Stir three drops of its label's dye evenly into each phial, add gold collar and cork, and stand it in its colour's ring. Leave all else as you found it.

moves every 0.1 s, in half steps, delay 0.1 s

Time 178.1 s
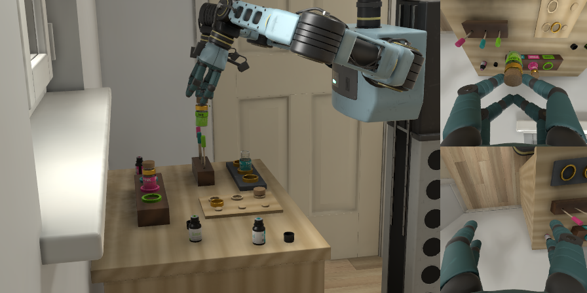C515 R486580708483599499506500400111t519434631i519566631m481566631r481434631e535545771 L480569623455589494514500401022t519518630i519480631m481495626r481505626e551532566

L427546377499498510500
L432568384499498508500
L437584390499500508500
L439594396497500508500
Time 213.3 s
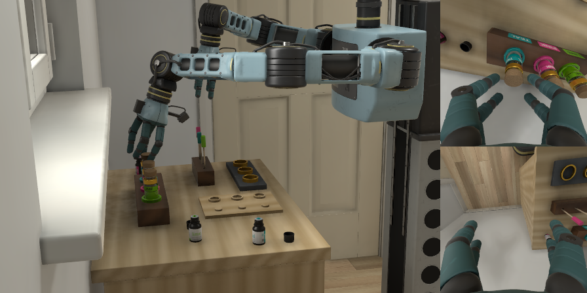C515 R486580708483599499506500400111t519434631i519566631m481566631r481434631e535545771 L448602617465593486540501408043t519529631i519470631m481473631r481527631e536548588

Lr500502500
hold
hold
L504488500
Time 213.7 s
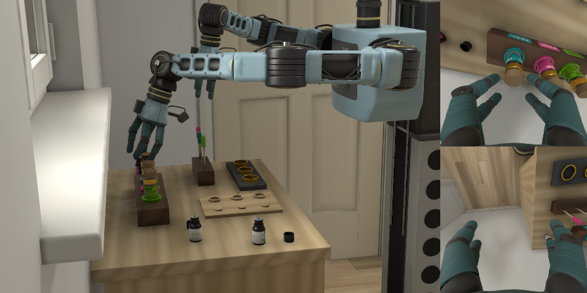C515 R486580708483599499506500400111t519434631i519566631m481566631r481434631e535545771 L448602617465593486540501408043t519529631i519470631m481471631r481529631e536548588

L504470500
L504444498
L502416498e503458512
L504408498e500458516
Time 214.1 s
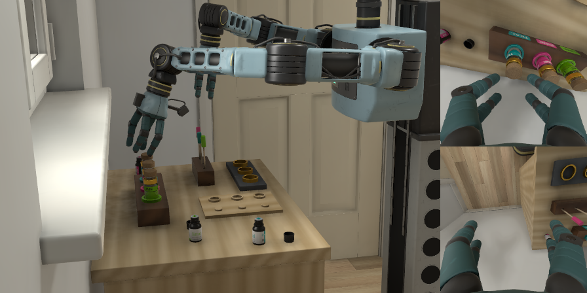C515 R486580708483599499506500400111t519434631i519566631m481566631r481434631e535545771 L449596617465593486540501408043t519529631i519470631m481471631r481529631e536546588

L504418500e500462518
L504444500
hold
hold
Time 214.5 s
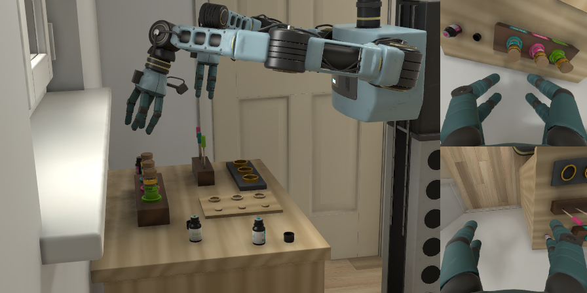C515 R486580708483599499506500400111t519434631i519566631m481566631r481434631e535545771 L449583617465593486540501408043t519529631i519470631m481471631r481529631e536539590

hold
hold
L504498500
hold
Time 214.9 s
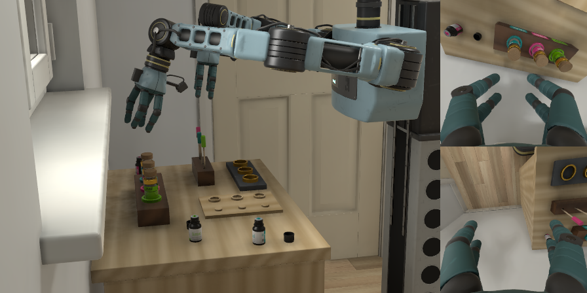C515 R486580708483599499506500400111t519434631i519566631m481566631r481434631e535545771 L448583617465593486540501408043t519529631i519470631m481471631r481529631e536539590

hold
hold
hold
hold
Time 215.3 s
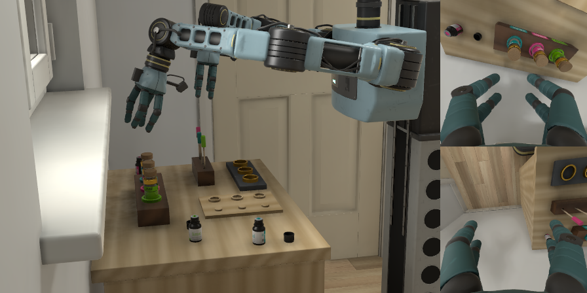C515 R486580708483599499506500400111t519434631i519566631m481566631r481434631e535545771 L449583617465593486540501408043t519529631i519470631m481471631r481529631e536539590

hold
hold
hold
hold
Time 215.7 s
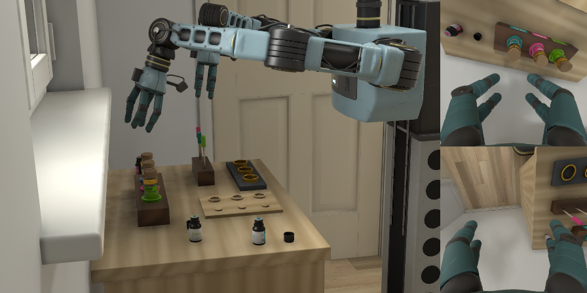C515 R486580708483599499506500400111t519434631i519566631m481566631r481434631e535545771 L449583617465593486540501408043t519529631i519470631m481471631r481529631e536539590

hold
hold
hold
hold
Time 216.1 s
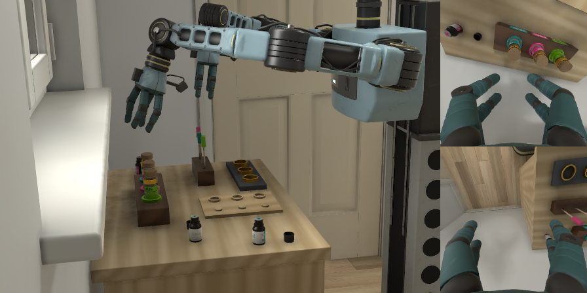C515 R486580708483599499506500400111t519434631i519566631m481566631r481434631e535545771 L449583617465593486540501408043t519529631i519470631m481471631r481529631e536539590

done
